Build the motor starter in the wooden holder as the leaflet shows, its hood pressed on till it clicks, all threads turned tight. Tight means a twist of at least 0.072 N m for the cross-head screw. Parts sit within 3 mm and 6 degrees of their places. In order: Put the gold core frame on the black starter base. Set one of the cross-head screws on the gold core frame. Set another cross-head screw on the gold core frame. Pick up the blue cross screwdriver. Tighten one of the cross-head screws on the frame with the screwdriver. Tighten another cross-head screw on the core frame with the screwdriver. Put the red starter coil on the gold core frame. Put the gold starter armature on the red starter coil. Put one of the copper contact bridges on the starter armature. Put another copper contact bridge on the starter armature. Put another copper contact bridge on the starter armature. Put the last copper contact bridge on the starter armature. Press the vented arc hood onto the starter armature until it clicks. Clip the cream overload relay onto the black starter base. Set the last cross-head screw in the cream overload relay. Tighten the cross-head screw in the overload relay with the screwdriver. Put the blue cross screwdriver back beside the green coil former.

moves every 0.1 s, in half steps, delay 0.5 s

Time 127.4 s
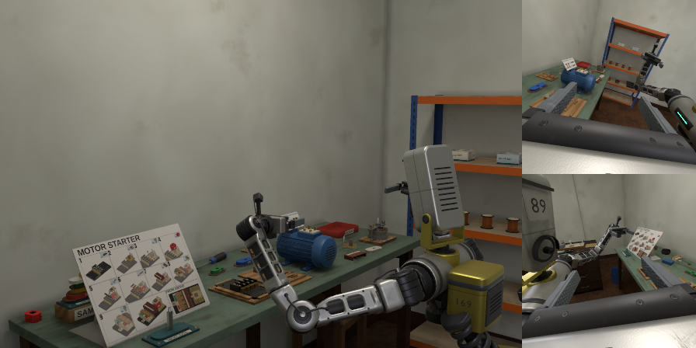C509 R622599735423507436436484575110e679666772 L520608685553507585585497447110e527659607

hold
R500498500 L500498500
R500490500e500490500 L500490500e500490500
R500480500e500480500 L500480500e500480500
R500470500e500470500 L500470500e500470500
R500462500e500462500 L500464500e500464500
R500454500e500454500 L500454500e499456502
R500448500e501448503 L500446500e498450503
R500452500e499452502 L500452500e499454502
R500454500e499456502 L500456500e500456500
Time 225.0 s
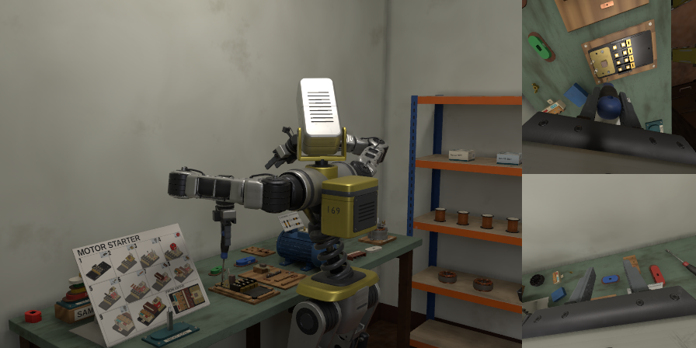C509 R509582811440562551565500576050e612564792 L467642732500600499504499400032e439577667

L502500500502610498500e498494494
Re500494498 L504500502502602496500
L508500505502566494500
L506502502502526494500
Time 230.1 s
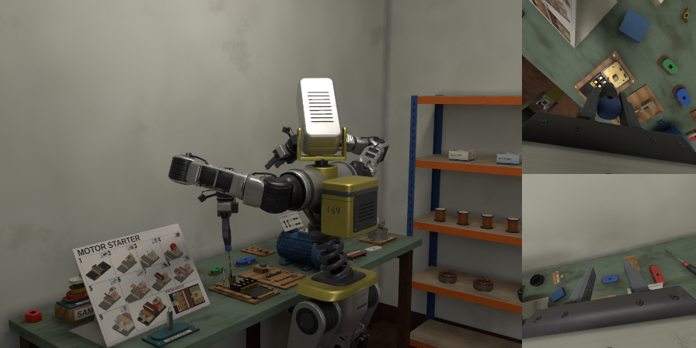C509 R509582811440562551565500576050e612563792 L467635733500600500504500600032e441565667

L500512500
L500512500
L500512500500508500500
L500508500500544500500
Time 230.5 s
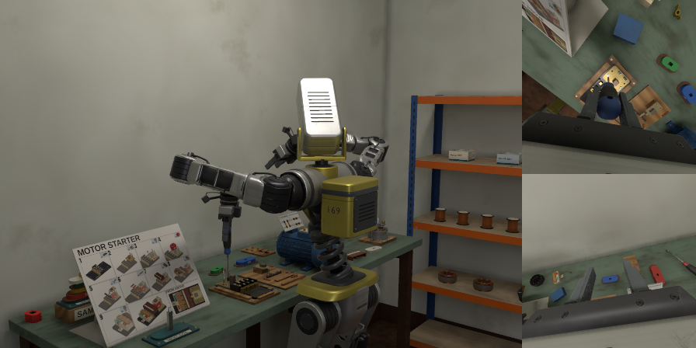C509 R509582811440562551565500576050e612563792 L467639733490599501517500599032e442565670

L500506502500584500500e495502488
L500506502500606500500
L500506500500610500500
L502506500500610500500
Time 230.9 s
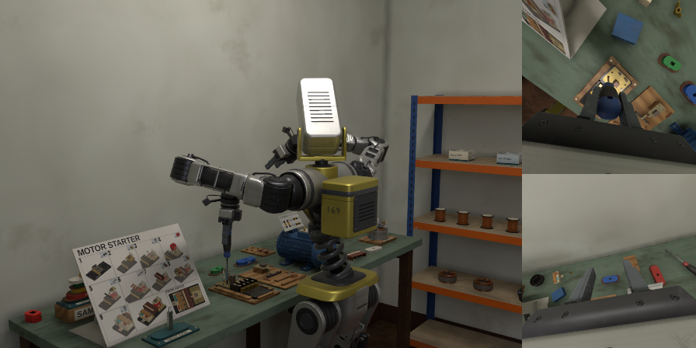C509 R509582811440562551565500576050e612563792 L467641733490599501520501598032e442567670

L502506500500610500500
L502506500500610500500e493506483
L500506500500610500500
L500506500500610500500
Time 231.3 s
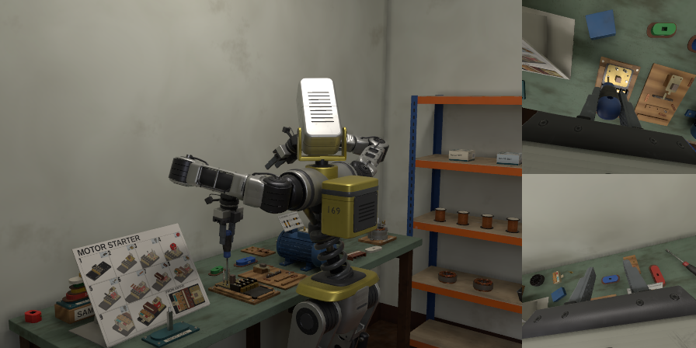C509 R509582811440562551565500576050e612563792 L468641733493599507577501563032e440567667

L500506500500610500500
L502506498500610500500
L500506498500610500500
L500506498500610500500
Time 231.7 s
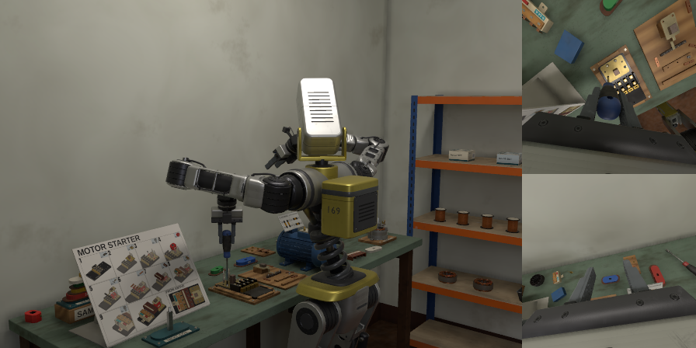C509 R509582811440562551565500576050e612563792 L468641733501599510598501479032e439569664

L500506498500612500500e503508512
L500506498500612502500
L500506498500610502500
L498506498500610500500
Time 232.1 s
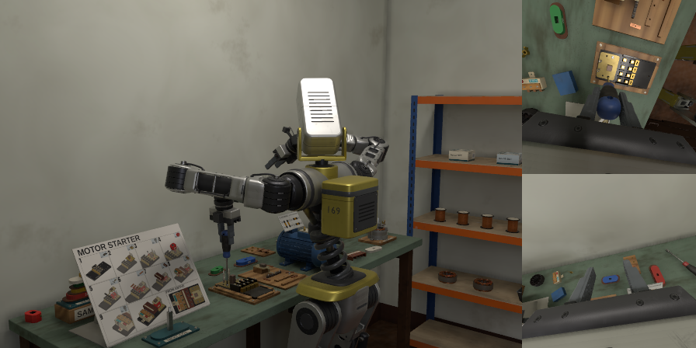C509 R509582811440562551565500576050e612563792 L468641733507599507562501421032e438572663

L498506498500610500500
L498506498500610500500
L498506498500610500500e507502519
L498506498500610500500
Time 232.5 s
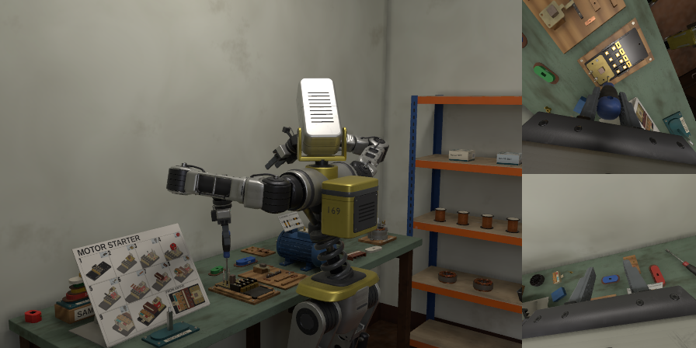C509 R509582811440562551565500576050e612563792 L469641733510600500486501401032e439574666

L498506498500604500500
L498506500500566500500
L500506500500526500500
hold
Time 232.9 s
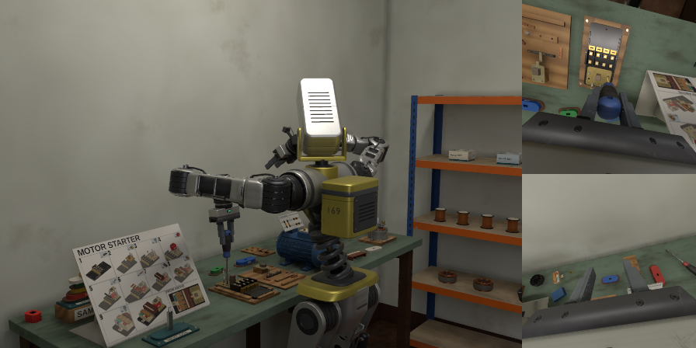C509 R509582811440562551565500576050e612563792 L468641732506599492414501449032e440575670

hold
L498498500500494500500
L500492500500482500500
L500492500502444500500
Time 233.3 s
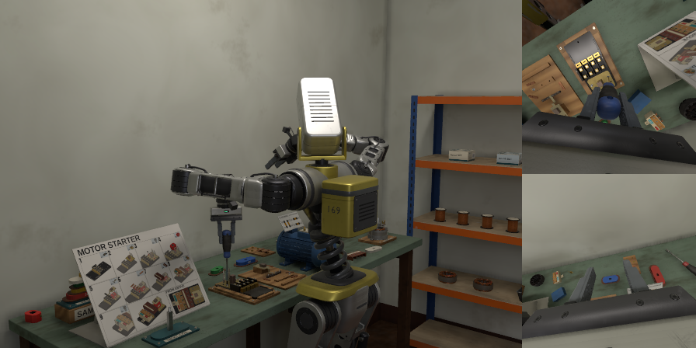C509 R509582811440562551565500576050e612563792 L468641732502599490401501486032e441575671

R500498500 L502494500502406500500e495492486
L502498500500386498500
L500500502500384498500
L502500502500384500500
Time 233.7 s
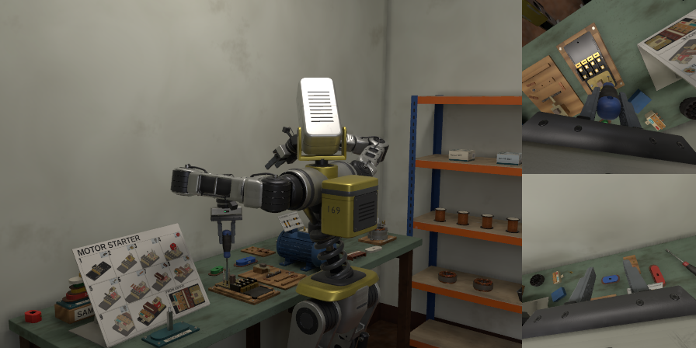C509 R509582811440562551565500576050e612563792 L468641732503599490403500476032e441575671

L502500502500382500500e495490484
L500500502500382500500
L500500502500382498500
L498500502500382500500e499486490
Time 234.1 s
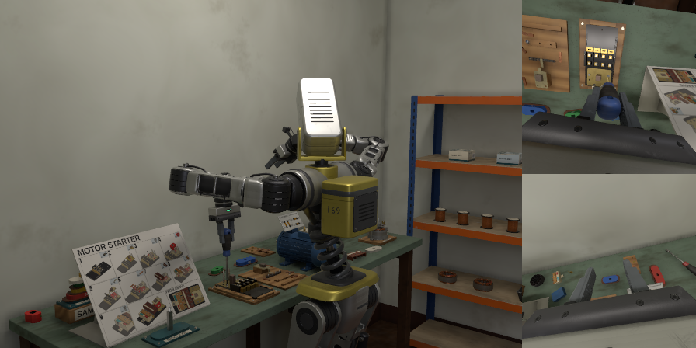C509 R509582811440562551565500576050e612563792 L468640732509600495442501419032e440574668

L498498502500382500500
L498498502500382500500
L500500500500382500500
L498500500500382500500e504484504
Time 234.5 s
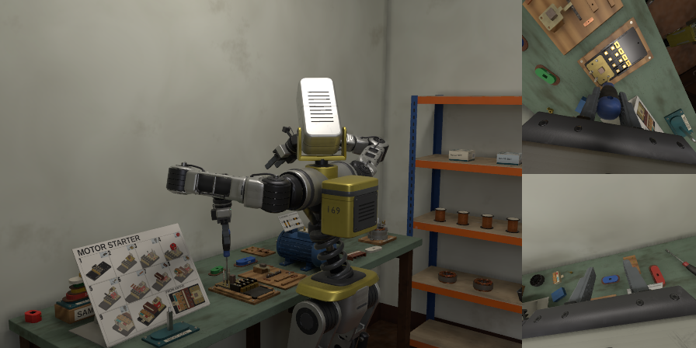C509 R509582811440562551565500576050e612563792 L469640733509599505534501406032e439573664

L498500502500382500500
L498500500500382500500
L498500498500382500500e509484517
L498498500500382500500
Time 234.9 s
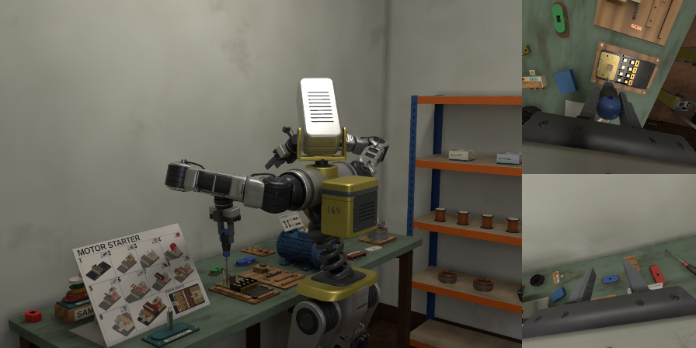C509 R509582811440562551565500576050e612563792 L468640733502599510593501465032e439570663

L500498500500382500500
L498500498500382500500
L498500498502382500500e509490517
L500500498502382500500
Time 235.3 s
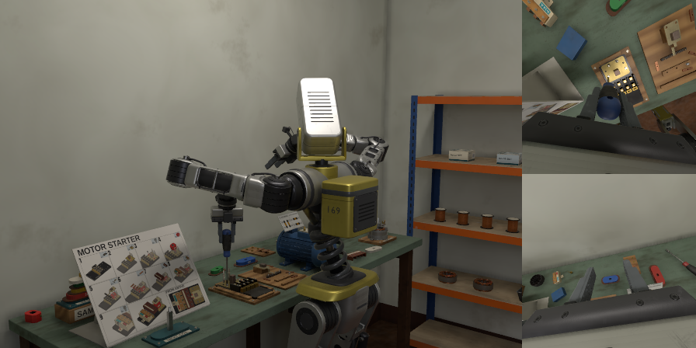C509 R509582811440562551565500576050e612563792 L468640733494599508588501548032e440566666

L500500498500390500500
L500508498500430500500
L500514500500482500500
L500510500500544500500
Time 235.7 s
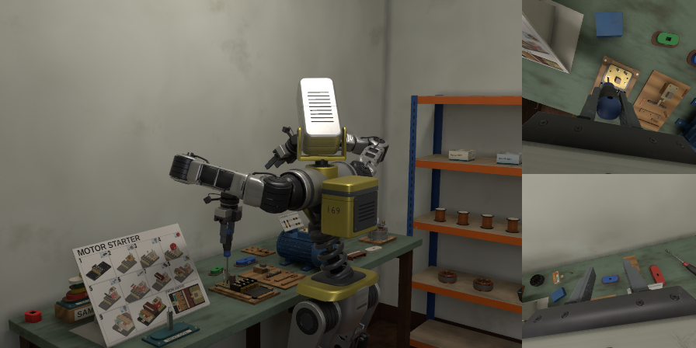C509 R509582811440562551565500576050e612563792 L467640733490599503531501595032e442564670

L500508502500592500500e493502485
L500508502500616498500e491504481
L500508502500620500500
L502508500500622500500
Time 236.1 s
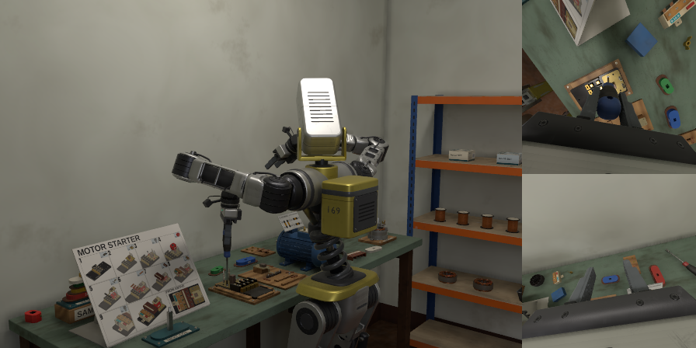C509 R509582811440562551565500576050e612563792 L467641733490599498485501599032e443565672

L502508500500622500500
L502508500500622500500
L502508500498622500500
L502508500498622500500e495510490
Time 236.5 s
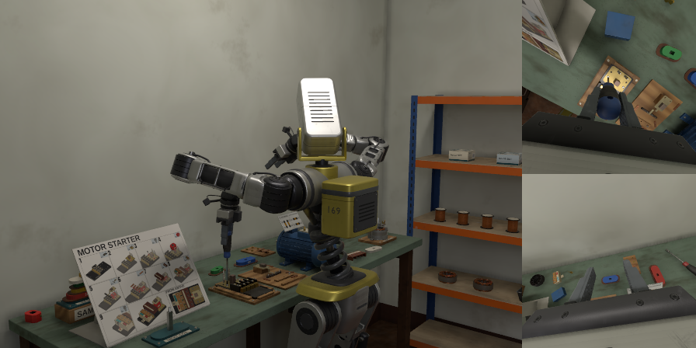C509 R509582811440562551565500576050e612563792 L468641733491599505552501585032e442565669

L500508498500622500500
L500508498500620500500
L500508498500620500500
L500508498500622502500
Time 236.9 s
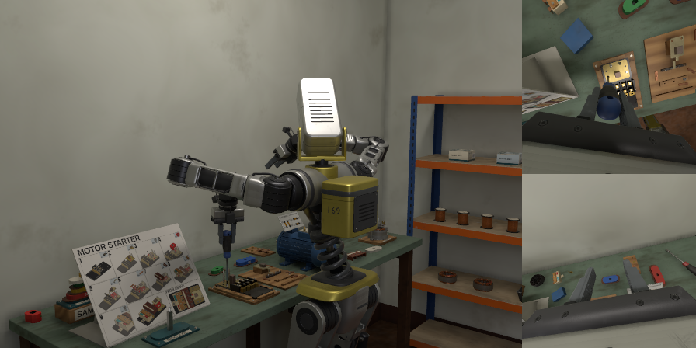C509 R509582811440562551565500576050e612563792 L468641733498599510600501504032e439568665

L500508498500622502500
L500508498500622502500e503512514
L498508498500622500500e503506512
L498508498502622500500
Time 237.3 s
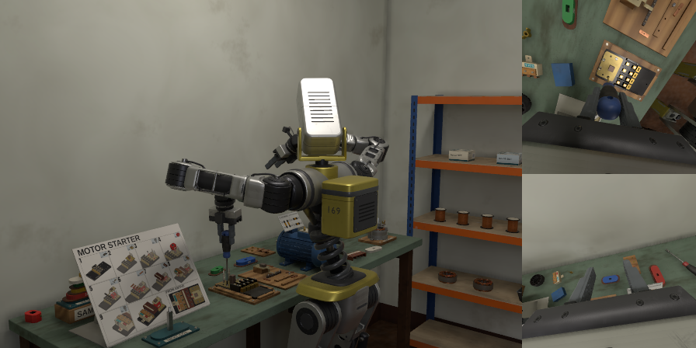C509 R509582811440562551565500576050e612563792 L468641733507599507568501426032e439571664

L498508498502622500500
L498508498502622502500
L498508498502620500500
L498508500500620500500
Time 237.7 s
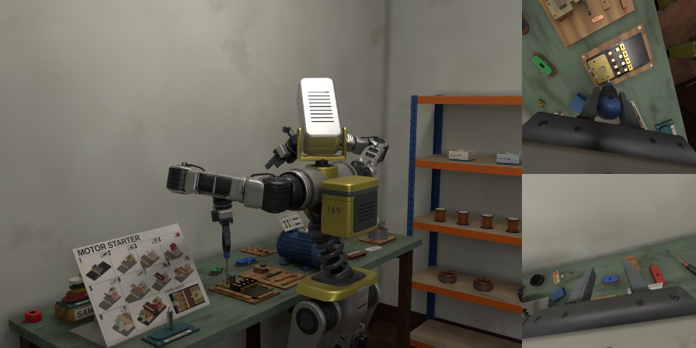C509 R509582811440562551565500576050e612563792 L469641733510599499487501401032e439573666

L498508500500614500500e507500517
L498508500500574500500
L500508500502530500500
hold
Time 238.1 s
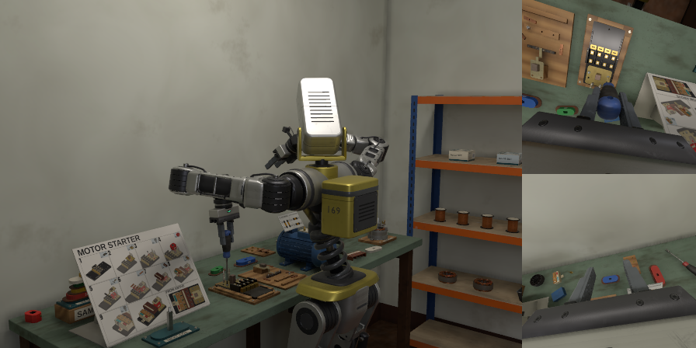C509 R509582811440562551565500576050e612563792 L468641732506599492416501446032e440574669

hold
L498500500500496498500
L498494500502482498500
L500492500502444500500
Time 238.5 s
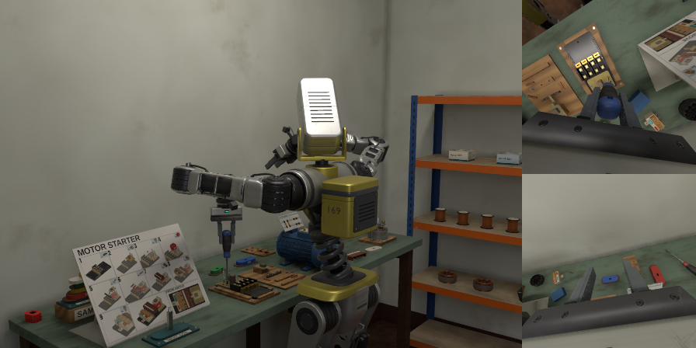C509 R509582811440562551565500576050e612563792 L468641732502599490401500486032e441574672

L502494502500406500500
L504498502500388500500
L502500502500384500500e495494486
L500498502500382500500
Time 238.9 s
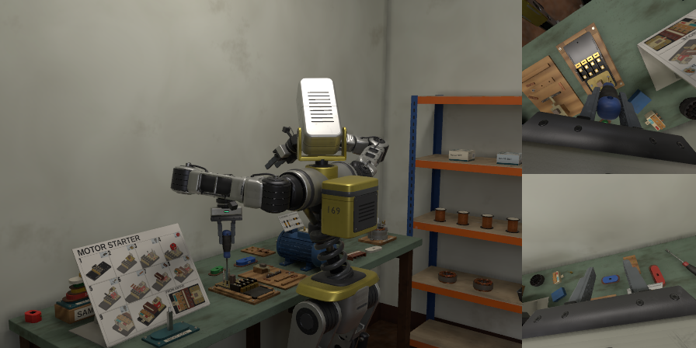C509 R509582811440562551565500576050e612563792 L468641732503599490402501480032e441574671

L500498502500382498500
L500500502502382500500e495488482
L500500502500382500500
L500500502500382500500
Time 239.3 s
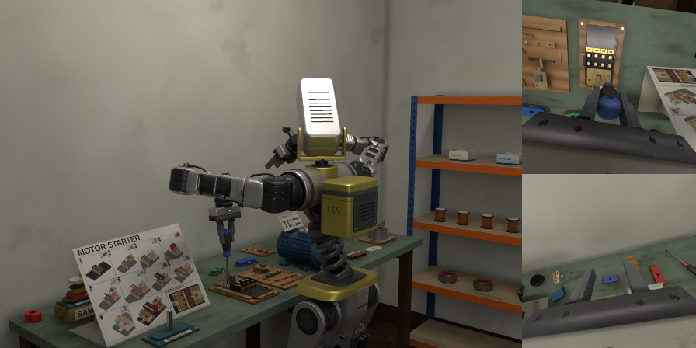C509 R509582811440562551565500576050e612563792 L469641732508600495442501419032e440573668

L498500500500384500500
L498500500500384500500e500482494
L498498502500382500500
L500498502500382500500
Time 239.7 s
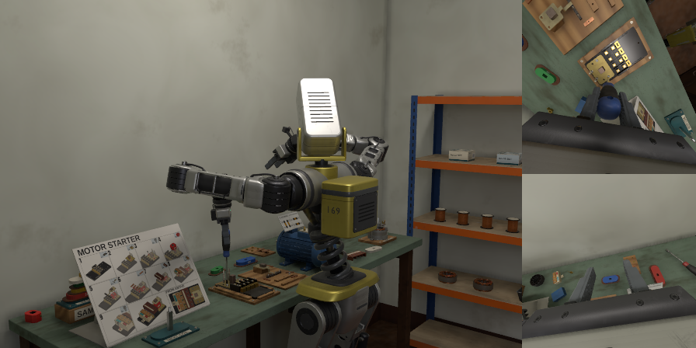C509 R509582811440562551565500576050e612563792 L469640733509600504524501403032e439571665

L500500500500382500500
L498500500500382500500e507484513
L498500500500382500500
L498500500500382500500e511482519
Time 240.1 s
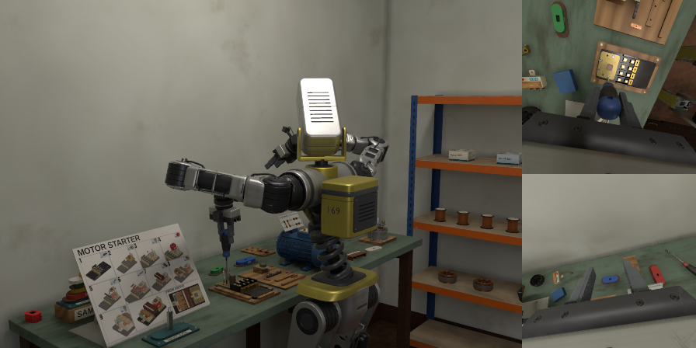C509 R509582811440562551565500576050e612563792 L468640733502599510593501464032e439568663

L498500498500382500500
L498498498502382500500
L498500498500382500500
L500500498500382500500e512490523
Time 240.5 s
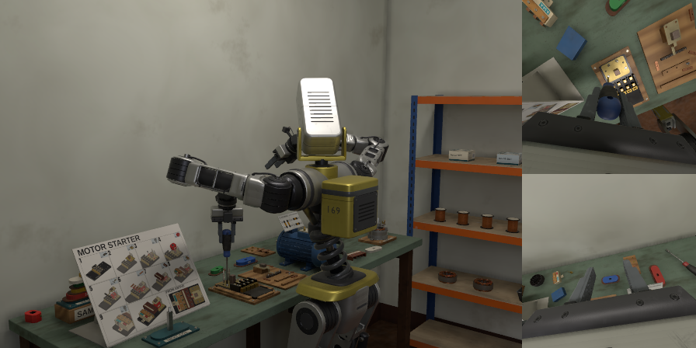C509 R509582811440562551565500576050e612563792 L468640733495599509593501538032e440565666

L500502498500390500500
L500506498500430500500
L500512500500480500500
L500510500500544500500
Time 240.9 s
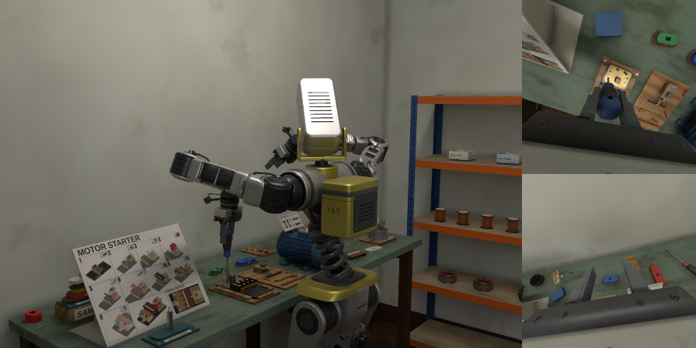C509 R509582811440562551565500576050e612563792 L467640733490599501522501598032e442563670

L500508500500592500500
L500508500500616498500
L500508502500620500500e490508479
L502508502500622500500e491506481
